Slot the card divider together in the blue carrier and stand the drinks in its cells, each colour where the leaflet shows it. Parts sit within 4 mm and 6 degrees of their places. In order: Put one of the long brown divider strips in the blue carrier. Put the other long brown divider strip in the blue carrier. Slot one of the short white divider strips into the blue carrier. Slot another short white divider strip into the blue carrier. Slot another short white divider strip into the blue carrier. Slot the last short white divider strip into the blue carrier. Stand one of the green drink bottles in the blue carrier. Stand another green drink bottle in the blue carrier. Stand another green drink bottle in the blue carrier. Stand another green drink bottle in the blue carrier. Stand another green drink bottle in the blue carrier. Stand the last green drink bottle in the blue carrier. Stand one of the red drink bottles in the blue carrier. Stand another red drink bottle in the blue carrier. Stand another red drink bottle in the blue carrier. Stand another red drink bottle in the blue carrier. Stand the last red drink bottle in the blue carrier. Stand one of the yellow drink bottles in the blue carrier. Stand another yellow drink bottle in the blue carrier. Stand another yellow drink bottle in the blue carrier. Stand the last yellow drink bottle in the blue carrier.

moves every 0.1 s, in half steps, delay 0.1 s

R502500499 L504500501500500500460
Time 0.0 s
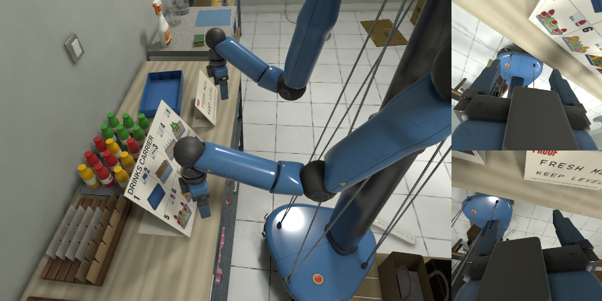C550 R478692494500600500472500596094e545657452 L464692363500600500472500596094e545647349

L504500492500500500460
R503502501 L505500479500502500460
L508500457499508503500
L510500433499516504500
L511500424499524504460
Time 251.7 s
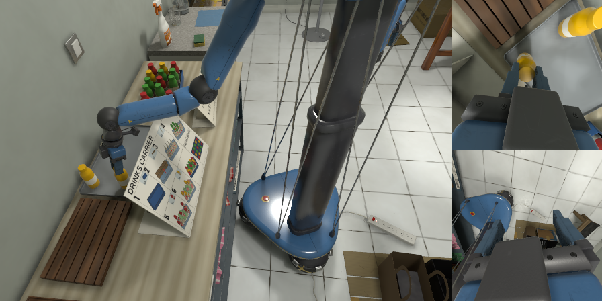C550 R669700567500600500597500525094e625665504 L380710412479597486442500581029e467653448

L454480567
L442494584
L442504593500502500500
L445504595500504500500
L453504598499506501500
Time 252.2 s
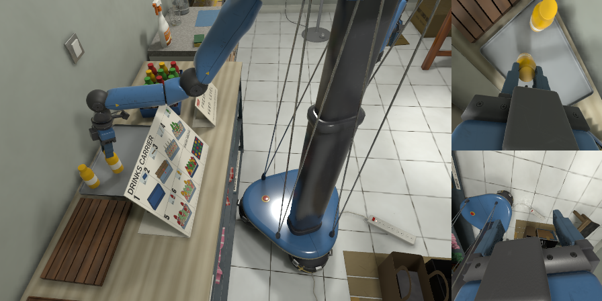C550 R669700567500600500597500525094e625665504 L367706431479597485442500582029e458648454

L463500603501510501500
L479494607501514501500
L492488609500516500500
L509482606500520500500
L523476604501524501500
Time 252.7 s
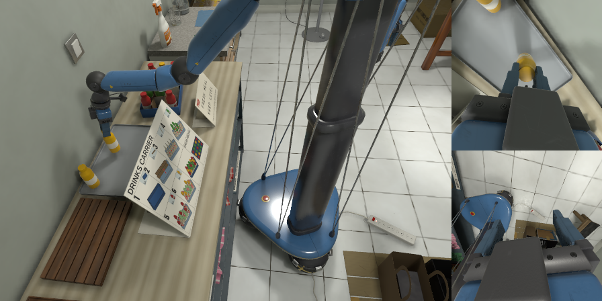C550 R669700567500600500597500525094e625665504 L359706459478597487451500587029e452644466

L537472598501526501500
L548466593500528500500
L557464587500528500500
L564462583501528499500
L568460579501528499500
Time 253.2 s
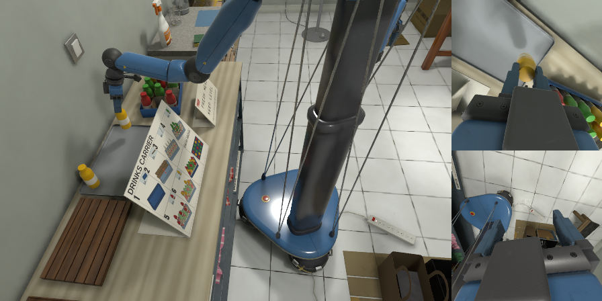C550 R669700567500600500597500525094e625665504 L369698486474596493474500597029e462651474

L571458573500528500500
L574458570499528499500
L575458569499528499500
L575458569500528500500
L574460570501526499500
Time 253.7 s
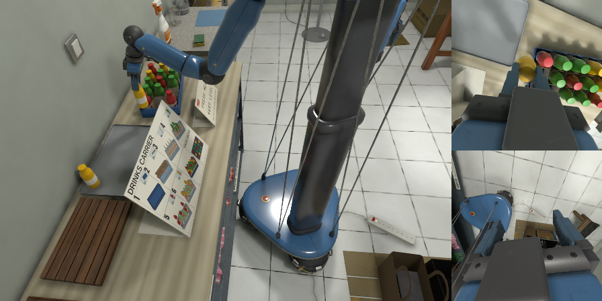C550 R669700567500600500597500525094e625665504 L389687507474597500501500600029e474657479

L568470579501522499500
L560482587500518500500
L558492586500514500500
L556496577500508500500
L545500554
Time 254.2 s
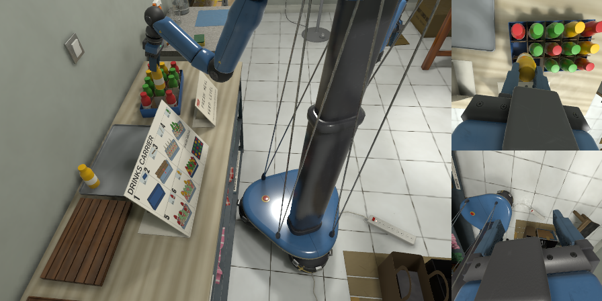C550 R669700567500600500597500525094e625665504 L407680529474596505520500598029e481659485

L531502532501502499500
L515500513
hold
hold
hold
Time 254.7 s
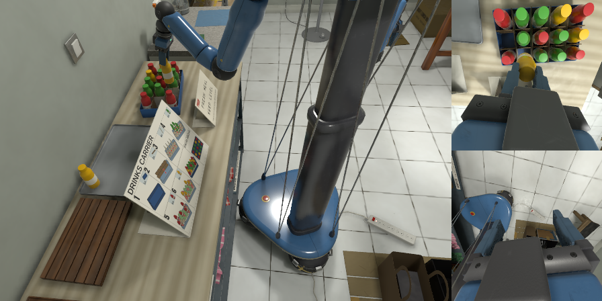C550 R669700567500600500597500525094e625665504 L415680537475597506522500598029e484659488

L500512500
L501528499
L500554497
L500576497
L501590499
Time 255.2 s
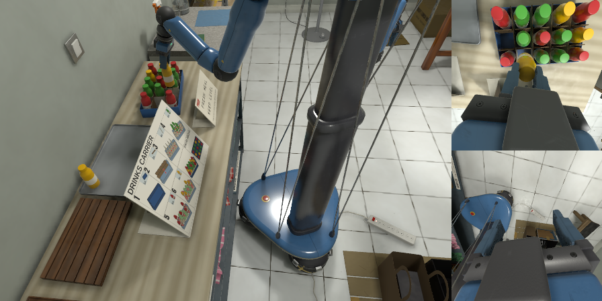C550 R669700567500600500597500525094e625665504 L414687537475597506522500598029e486660486

L500594500
L500584500
L501566499
L501542499
L500522500500500500515
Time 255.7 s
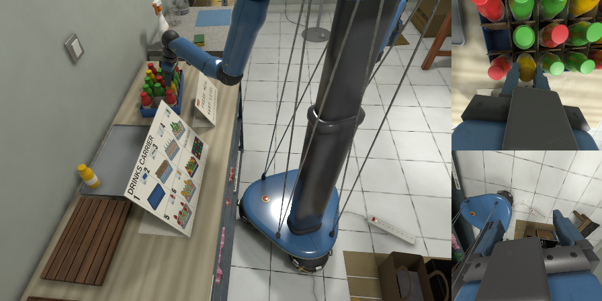C550 R669700567500600500597500525094e625665504 L414711537475597506522500598029e490662483

L500508500
hold
hold
hold
hold
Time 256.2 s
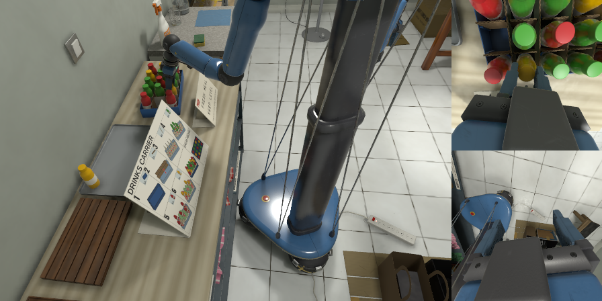C550 R669700567500600500597500525094e625665504 L414714537475597506522500598040e490662482

hold
hold
L500474500
L497450497
L489436483
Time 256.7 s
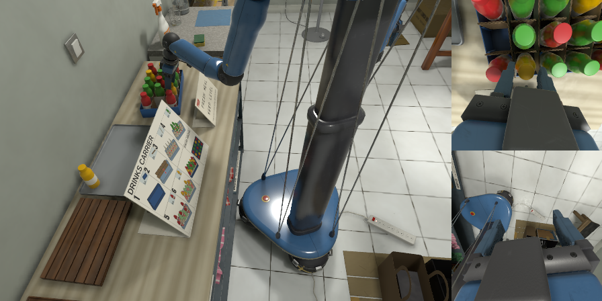C550 R669700567500600500597500525094e625665504 L414710537475597506522500598044e490662483

L476434464499498501500
L460446441500496503500
L446462422501494504500
L440476413501492507500
L439484412501492507500
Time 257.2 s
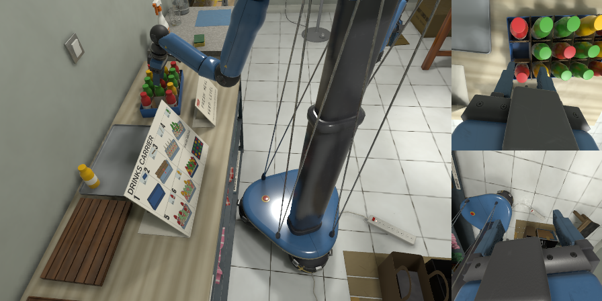C550 R669700567500600500597500525094e625665504 L404696522472596506519500598044e487661480

L438492410500492508500
L438496410500490508500
L439498409500490508500
L440500407501490510500
L442504409501490510500
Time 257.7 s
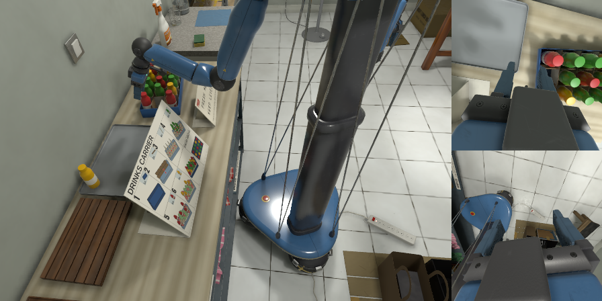C550 R669700567500600500597500525094e625665504 L387694497465593504510500599044e482661474

L443504407498490510500
L445506406498490510500
L445506406500490508500
L446508405500488508500
L446510405498488510500
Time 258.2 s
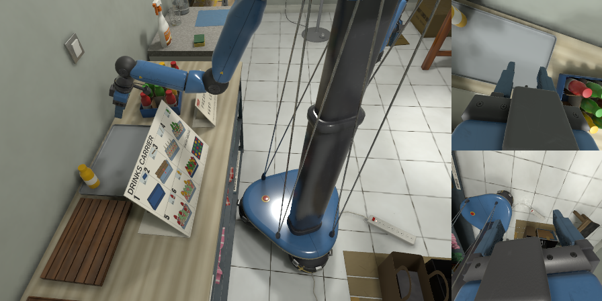C550 R669700567500600500597500525094e625665504 L372696472457590501501500600044e476659467

L449510405498490510500
L450510403498490510500
L452512405498490510500
L452512405500490508500
L453512403500492508500
